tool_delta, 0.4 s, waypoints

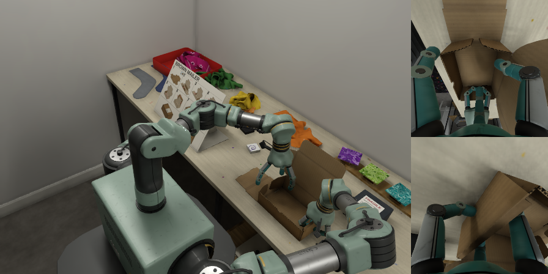R 418 968 676, -2 99 14, -60 -12 79, 5, tips 0 -15 131, 5 6 131, -6 6 131. L 310 873 824, 13 99 -8, 40 3 92, 101, tips 0 39 147, 72 -41 145, -46 -26 151. Base. Camera 984, 2 63 77, 100 -3 0

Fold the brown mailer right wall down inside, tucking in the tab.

R501501502500500500497t500515490i482487481m516488483 L506510497500504491511t500500500i524486483m509505497 B500500500
